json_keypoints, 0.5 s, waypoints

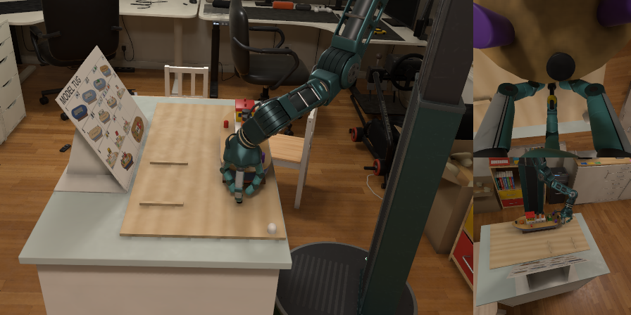R 332 343 44, 0 0 -100, -93 37 0, 28, tips 0 -22 152, 20 11 152, -19 11 152. Base. Camera 105 1292 716, 21 -84 -51, -96 -28 6
{"arm": {"points": [332.7, 343.0, 163.5, 354.6, 334.3, 43.4, 309.8, 351.9, 43.6], "thumb": [0.0, -22.5, 152.4], "index": [19.6, 11.3, 152.3], "middle": [-19.1, 11.0, 152.1]}, "base": [0.0, 0.0, 0.000]}

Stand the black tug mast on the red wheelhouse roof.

{"arm": {"points": [332.5, 343.0, 149.5, 354.6, 334.4, 29.4, 309.6, 352.1, 29.6], "thumb": [0.0, -22.7, 152.2], "index": [19.4, 11.4, 152.3], "middle": [-19.4, 11.4, 152.0]}}
